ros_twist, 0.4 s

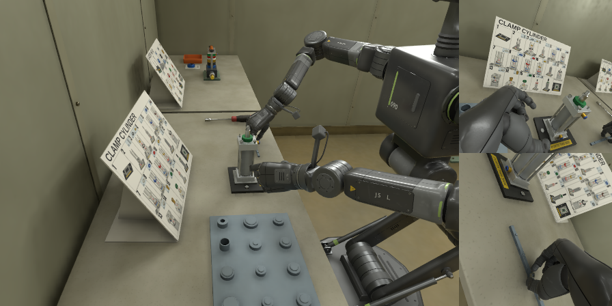R 468 -283 11, 13 -22 -97, 87 50 0, 5, tips 15 33 125, 15 62 125, 6 44 74, -10 41 66, -21 39 59. L 509 114 145, -1 -85 -53, -100 0 0, 40, tips 15 -9 124, 15 -85 125, 7 -44 74, -10 -41 66, -21 -39 60. Base. Camera 682 778 614, -9 -85 -53, -100 9 2

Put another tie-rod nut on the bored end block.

right_twist: {linear: {x: 0.000, y: 0.000, z: 0.000}, angular: {x: 0.00, y: 0.00, z: 0.00}}
right_gripper: {position: 0.000}
right_thumb: {thumb_x: 0.000, thumb_y: 0.010, thumb_z: -0.003}
right_index: {index_x: 0.001, index_y: -0.009, index_z: -0.003}
right_middle: {middle_x: 0.000, middle_y: 0.000, middle_z: 0.000}
right_ring: {ring_x: 0.000, ring_y: 0.000, ring_z: -0.002}
right_little: {little_x: 0.000, little_y: 0.000, little_z: 0.000}
left_twist: {linear: {x: 0.000, y: 0.000, z: 0.000}, angular: {x: 0.00, y: 0.00, z: 0.00}}
left_gripper: {position: 0.040}
left_thumb: {thumb_x: 0.000, thumb_y: 0.000, thumb_z: 0.000}
left_index: {index_x: 0.000, index_y: 0.000, index_z: 0.000}
left_middle: {middle_x: 0.000, middle_y: 0.000, middle_z: 0.000}
left_ring: {ring_x: 0.000, ring_y: 0.000, ring_z: 0.000}
left_little: {little_x: 0.000, little_y: 0.000, little_z: 0.000}
cmd_vel: {linear: {x: 0.000, y: 0.000}, angular: {z: 0.000}}
